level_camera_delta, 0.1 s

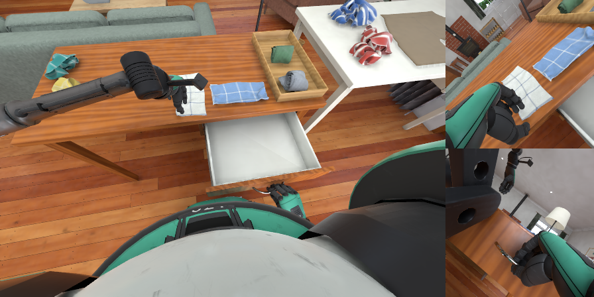R 201 591 96, -30 68 67, -30 -74 61, 0, tips 18 38 124, 22 53 126, 5 50 124, -12 47 121, -27 49 109. L -126 391 338, 1 100 0, 0 0 -100, 26, tips 15 -26 124, 21 -67 125, 4 -67 125, -13 -68 122, -27 -70 110. Base. Head -10 58. Camera 1273, 2 91 42, 100 -2 0

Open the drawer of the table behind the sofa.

R501499495500500500500t501528486i498482492m500495497r500497499l500499500 L500500500500500500499t500500500m500499500r500500500l500500500 B500500500
